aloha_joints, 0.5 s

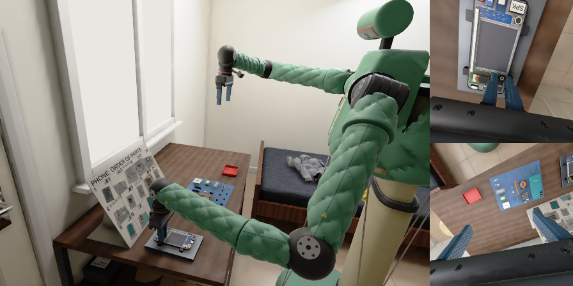R joints 93 22 -82 106 -86 98 -96, 681 81 504, 0 0 -100, 0 100 0, 110. L joints 15 50 -19 91 52 -90 21, 700 573 47, 0 0 -100, -14 99 0, 14. Torso joints 826. Camera 262 1160 720, 36 -86 -36, -91 -41 6
[0.263, 0.879, -0.336, 1.583, 0.901, -1.566, 0.364, 0.13, 1.616, 0.384, -1.427, 1.851, -1.492, 1.712, -1.667, 1.00, 0.826]

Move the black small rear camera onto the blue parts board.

[0.263, 0.876, -0.338, 1.576, 0.898, -1.561, 0.360, 0.13, 1.616, 0.384, -1.427, 1.851, -1.493, 1.712, -1.667, 1.00, 0.826]
